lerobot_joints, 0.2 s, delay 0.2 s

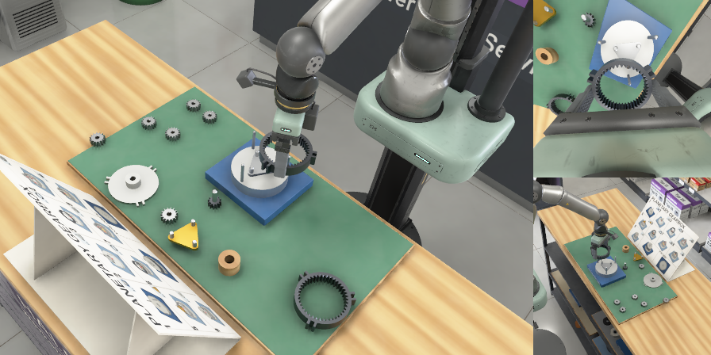R joints -21 15 -30 116 9 51 46, 464 -37 143, 0 0 -100, -87 -50 0, 100. Torso joints 502. Camera 1027 360 866, -51 -40 -76, -68 73 8
{"j1.pos": -21.1, "j2.pos": 14.7, "j3.pos": -29.7, "j4.pos": 116.0, "j5.pos": 9.3, "j6.pos": 51.5, "j7.pos": 46.3, "grip.pos": 91, "t1.pos": 501.9}

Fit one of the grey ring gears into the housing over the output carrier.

{"j1.pos": -15.3, "j2.pos": 17.3, "j3.pos": -30.7, "j4.pos": 113.2, "j5.pos": 11.1, "j6.pos": 52.3, "j7.pos": 39.3, "grip.pos": 81, "t1.pos": 502.1}
